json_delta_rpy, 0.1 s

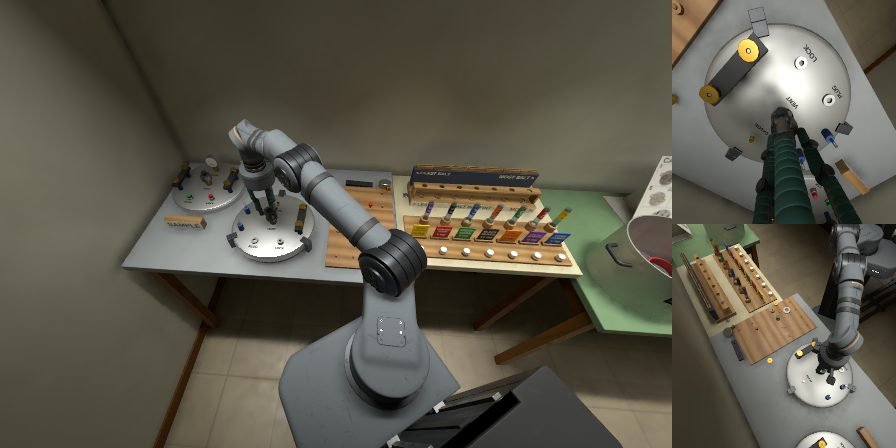R 684 49 125, 0 -1 -100, -85 53 0, 41. Base. Head -28 51. Camera 7 133 831, 55 -30 -78, -47 -88 0

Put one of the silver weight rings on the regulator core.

{"arm": {"position": {"x": 0.0, "y": 0.1, "z": -5.1}, "grip": 0.26}}
